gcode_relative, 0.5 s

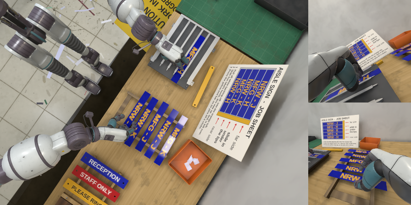R 571 -101 71, 0 58 -82, 100 1 1, 25, tips 21 27 153, 22 90 155, 9 55 93. L 643 256 87, 60 -1 -80, -80 -1 -60, 0, tips 30 -54 100, 26 -57 153, 8 -54 93. Base. Camera 670 -19 1041, -4 6 -100, 83 55 0

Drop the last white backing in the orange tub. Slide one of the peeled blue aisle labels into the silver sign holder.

T2 G91 G1 X0.2 Y-17.1 Z1.5
T2 M100 (index) 0.4 -1.1 0.0
